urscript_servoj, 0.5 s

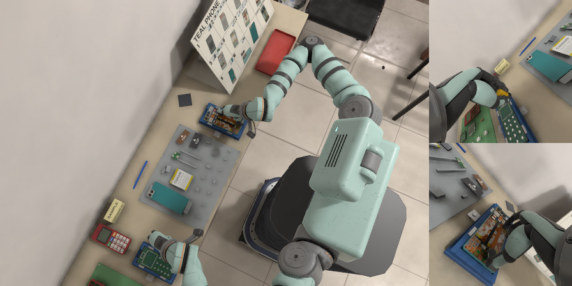R joints 63 58 -58 132 69 -108 117, 461 -141 20, 5 1 -100, 100 1 5, 35, tips 13 6 93, 13 70 93, 5 36 62. L joints 69 106 -57 129 89 -65 73, 463 340 121, 0 0 -100, -100 -1 0, 5, tips 12 -30 104, 20 -48 105, 5 -48 105. Torso joints 194. Base. Camera 302 305 1257, 13 -26 -96, -90 -44 0
servoj([1.1014, 1.0151, -1.0207, 2.3106, 1.2126, -1.8887, 2.0372]) # right
rq_move(145) # right
set_thumb([0.013, 0.006, 0.093]) # right
set_index([0.013, 0.070, 0.093]) # right
set_middle([0.005, 0.036, 0.062]) # right
servoj([1.2010, 1.8426, -1.0003, 2.2570, 1.5608, -1.1269, 1.2735]) # left
rq_move(239) # left
set_thumb([0.012, -0.030, 0.104]) # left
set_index([0.020, -0.048, 0.105]) # left
set_middle([0.005, -0.048, 0.105]) # left
set_torso([0.194])
set_base([0.000, 0.000, 0.0000])

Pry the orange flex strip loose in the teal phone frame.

servoj([1.1127, 1.0304, -1.0159, 2.3538, 1.2473, -1.9291, 2.0804]) # right
rq_move(164) # right
set_thumb([0.012, 0.011, 0.091]) # right
set_index([0.013, 0.071, 0.093]) # right
servoj([1.2005, 1.8472, -0.9998, 2.2617, 1.5601, -1.1247, 1.2749]) # left
rq_move(255) # left
set_thumb([0.015, -0.049, 0.097]) # left
set_index([0.017, -0.035, 0.100]) # left
set_middle([0.005, -0.041, 0.102]) # left
set_base([0.000, 0.000, 0.0002])
